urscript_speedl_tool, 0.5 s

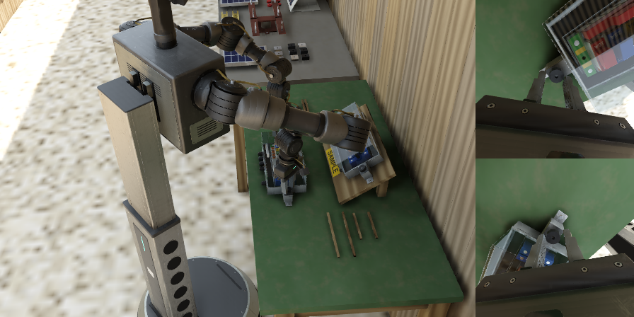R 115 1262 1320, 0 100 0, -66 0 -75, 32. L 101 1263 1655, 0 100 0, -69 0 -72, 32. Base. Camera 1329, -3 65 76, 100 5 0

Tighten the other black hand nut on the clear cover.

speedl(in_tool([0.002, 0.000, 0.000, 0.00, 0.00, -2.04]), a=5) # right
rq_move(182) # right
speedl(in_tool([-0.002, -0.001, 0.001, 0.00, 0.01, -2.05]), a=5) # left
rq_move(182) # left
set_base([0.000, 0.000, 0.000])
